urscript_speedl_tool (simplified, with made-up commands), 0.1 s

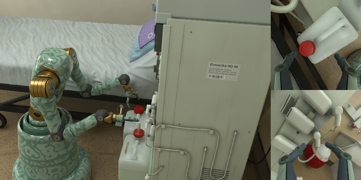R 29 921 1206, 99 0 -15, -11 -70 -71, 36, tips 0 -24 96, 0 23 96. L 18 1086 1597, 35 94 -3, -67 23 -71, 72, tips 0 42 96, 0 -41 97. Camera 1441, 1 53 85, 100 -3 0

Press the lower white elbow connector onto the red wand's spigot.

right: speedl(in_tool([0.000, 0.000, 0.000, 0.00, 0.00, 0.00]), a=5)
right: rq_move(143)
right: set_thumb([0.000, 0.000, 0.000])
right: set_index([0.000, 0.000, 0.000])
left: speedl(in_tool([0.000, 0.000, 0.000, 0.00, 0.00, 0.00]), a=5)
left: rq_move(35)
left: set_thumb([0.000, 0.000, 0.000])
left: set_index([0.000, 0.000, 0.000])
